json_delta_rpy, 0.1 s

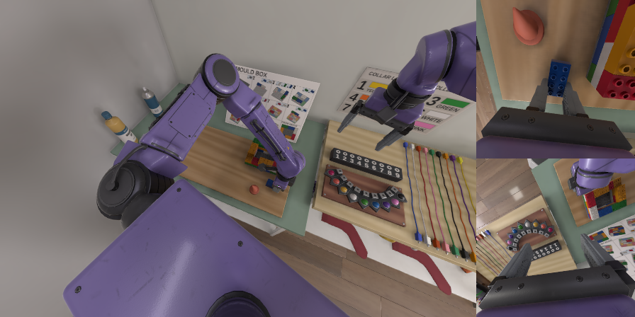R 538 -56 355, 0 0 -100, 0 100 0, 94. L 412 61 36, 0 0 -100, 98 18 0, 31. Base. Head 38 59. Camera 104 42 704, 40 31 -86, 61 -79 0

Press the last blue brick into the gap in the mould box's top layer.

{"left": {"position": {"x": 1.2, "y": 6.7, "z": 14.7}, "rotation": {"roll": 0.0, "pitch": 0.0, "yaw": 0.5}, "grip": 0.22}}
